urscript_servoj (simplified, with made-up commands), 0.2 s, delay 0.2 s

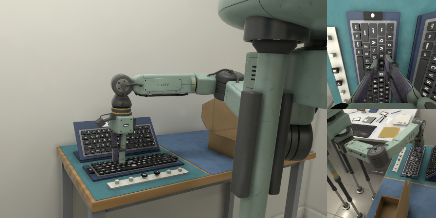R joints 18 102 -89 105 -78 87 -17, 625 284 23, 0 0 -100, 97 24 0, 15. Torso joints 617. Camera -260 420 352, 94 -30 -17, -29 -95 5
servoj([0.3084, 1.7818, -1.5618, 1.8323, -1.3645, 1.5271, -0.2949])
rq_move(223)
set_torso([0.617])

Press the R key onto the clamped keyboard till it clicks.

servoj([0.3099, 1.7811, -1.5616, 1.8339, -1.3655, 1.5263, -0.2958])
rq_move(191)
